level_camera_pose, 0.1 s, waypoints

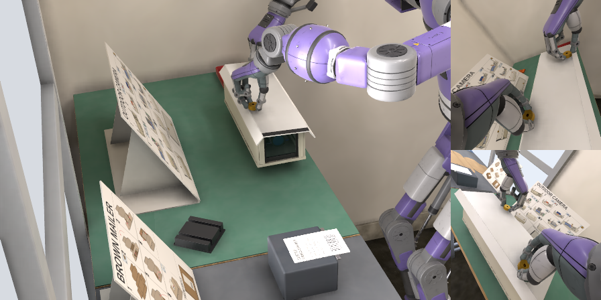R 61 833 1744, 1 100 0, -80 1 -60, 17, tips 16 30 124, 24 63 125, 6 62 125, -10 41 60. L 15 833 1538, 0 100 0, 76 0 -65, 17, tips 15 -30 124, 24 -63 126, 6 -61 125, -10 -40 60. Base. Camera 959, -3 53 85, 100 6 0
R515708686501600500420501440017t500500500i500500500m500500500r500500500 L504708634500600500576500435017t500500500i500500500m500500500r500500500 B500500500

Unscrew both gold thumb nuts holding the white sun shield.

R515708686500600500464500407003t500514496i499493498m500493497r500500498 L504708634500600500599500486004t502486496i499508498m500507497r500499498
